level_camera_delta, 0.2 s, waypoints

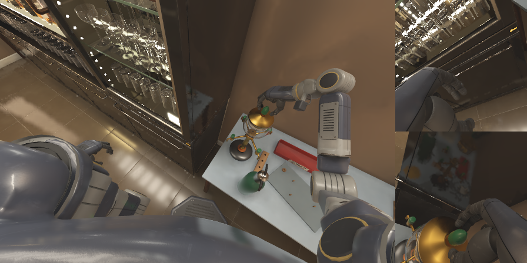R 294 492 393, 0 100 0, -70 0 71, 38, tips 15 21 124, 24 73 125, 6 73 125, -10 40 64, -21 40 58. L -410 611 224, 0 100 0, -39 0 -92, 41, tips 15 -19 124, 24 -75 126, 6 -74 126, -10 -40 66, -21 -39 59. Base. Head 12 60. Camera 937, 0 86 50, 100 0 0

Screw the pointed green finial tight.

R500500500500447501499t500499500i500500500m500500500r500500501l500500502 L500500500t500500500i500500500r500499500l500500500 B500500500 E501500
